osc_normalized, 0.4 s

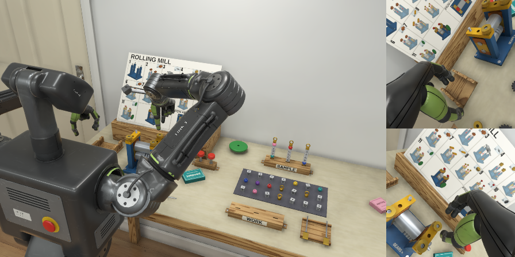R 485 -63 208, 2 1 -100, 96 27 2, 34, tips 14 22 125, 23 71 125, 6 71 126, -10 41 66, -22 39 60. L 415 215 156, 0 0 -100, -87 49 0, 58, tips 15 -10 125, 24 -82 126, 6 -83 126, -10 -40 66, -21 -39 60. Base. Camera -484 -546 821, 81 29 -51, 35 -94 2

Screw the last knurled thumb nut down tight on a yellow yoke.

[-0.001, 0.002, 0.000, 0.000, 0.000, 0.000, 0.29, 0.000, 0.000, 0.000, 0.000, 0.000, 0.000, 0.000, 0.000, 0.000, 0.000, 0.000, 0.000, 0.000, 0.000, 0.000, -0.213, 0.287, -0.349, -0.002, 0.001, -0.352, 0.20, 0.000, -0.019, 0.000, 0.000, 0.042, 0.001, 0.000, 0.049, 0.000, 0.000, 0.000, 0.000, 0.000, 0.000, 0.000, 0.000, 0.000, 0.000]
